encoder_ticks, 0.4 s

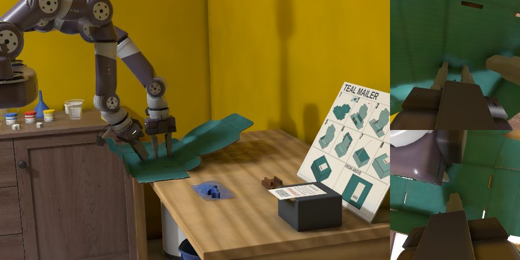R joints -20 53 34 95 -2 -36 1, 468 -35 809, 50 19 -85, 36 -93 0, 0. L joints -22 72 20 50 -1 36 -68, 539 7 795, 3 -1 -100, -100 1 -3, 34. Torso joints 781. Base. Camera 132 -2035 1322, 24 95 -21, 97 -25 -4
1824,2652,2440,3132,2028,1644,2054,0,1798,2863,2278,2621,2034,2457,1279,34,781,0,0,2048

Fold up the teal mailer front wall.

1823,2691,2442,3099,2029,1635,2054,0,1799,2880,2280,2612,2031,2445,1280,34,780,0,0,2048
